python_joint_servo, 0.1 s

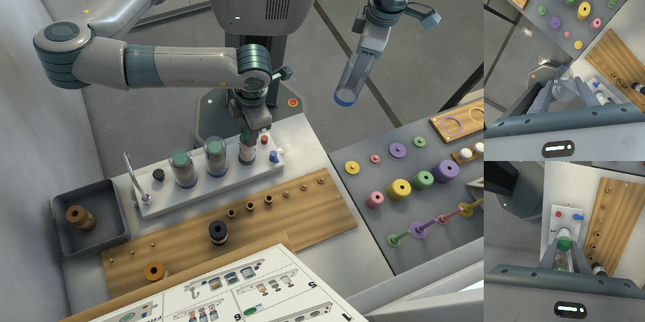R joints 104 22 -94 118 102 -85 162, 478 -33 157, 0 0 -100, 92 38 0, 33. L joints 142 48 -112 135 -53 81 147, 374 216 286, 0 0 -100, 94 -34 0, 57. Torso joints 594. Base. Camera 933 -56 964, -43 1 -90, -1 100 1
right.servo_j([1.820, 0.389, -1.638, 2.051, 1.784, -1.490, 2.825])
right.gripper.move(0.033)
left.servo_j([2.485, 0.834, -1.956, 2.349, -0.920, 1.420, 2.571])
left.gripper.move(0.057)
torso.move(0.594)
base.move(0.000, 0.000, 0.000)

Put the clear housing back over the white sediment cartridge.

right.servo_j([1.818, 0.388, -1.640, 2.051, 1.782, -1.488, 2.824])
right.gripper.move(0.052)
left.servo_j([2.485, 0.834, -1.956, 2.347, -0.920, 1.421, 2.571])
left.gripper.move(0.046)
